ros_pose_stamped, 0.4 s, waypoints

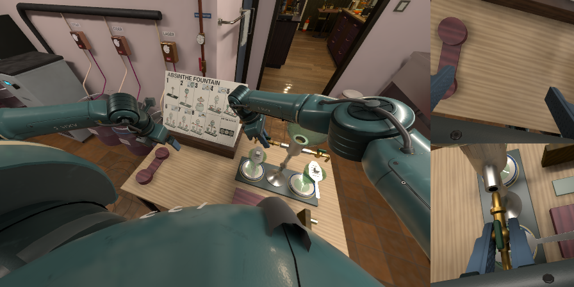R 514 -30 230, 0 -61 -79, -100 -1 0, 17. L 366 330 243, 34 0 -94, 0 -100 0, 110. Base. Head 20 49. Camera 103 27 642, 62 23 -75, 35 -94 0
right_pose: {position: {x: 0.5145, y: -0.0302, z: 0.2297}, orientation: {x: 0.672, y: -0.667, z: 0.228, w: 0.227}}
right_gripper: {position: 0.0165}
left_pose: {position: {x: 0.3661, y: 0.3300, z: 0.2425}, orientation: {x: 0.985, y: 0.001, z: 0.174, w: 0.000}}
left_gripper: {position: 0.1100}
base: {forward: 0.0000, left: 0.0000, turn_left: 0.000}
head: {pan: 0.356, tilt: 0.850}

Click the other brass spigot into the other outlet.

right_pose: {position: {x: 0.5154, y: -0.0384, z: 0.2297}, orientation: {x: 0.671, y: -0.668, z: 0.228, w: 0.227}}
right_gripper: {position: 0.0074}
left_pose: {position: {x: 0.3658, y: 0.3307, z: 0.2424}, orientation: {x: 0.984, y: 0.000, z: 0.176, w: 0.000}}
base: {forward: 0.0000, left: 0.0001, turn_left: 0.000}
